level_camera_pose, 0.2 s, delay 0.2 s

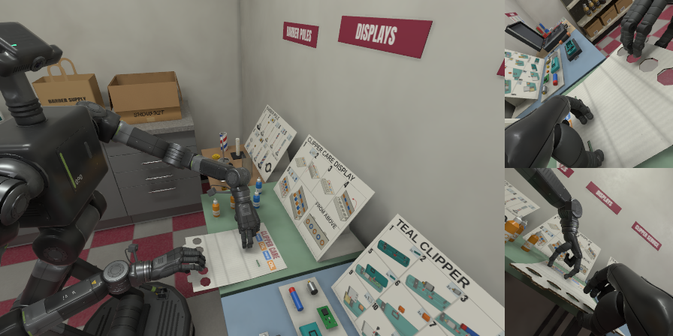R -177 698 528, 71 67 24, 63 -75 21, 30, tips 15 24 124, 21 69 126, 4 70 125, -12 70 122, -28 72 109. L -31 711 650, 0 100 1, -32 -1 95, 52, tips 15 -13 124, 24 -81 125, 6 -80 125, -10 -40 66, -22 -39 60. Base. Camera 729, 0 54 84, 100 0 0
R456675382571567524563425521030t500500500i500500500m500500500r500500500l500500500 L492678412500600501468499595052t500500500i500500500m500500500r500500500l500500500 B500500500

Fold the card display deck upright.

R459664383554582518578443526029t500501500i500499500m500499500r500498500l500498500 L492679412499600503468497595056i501497500m500498501
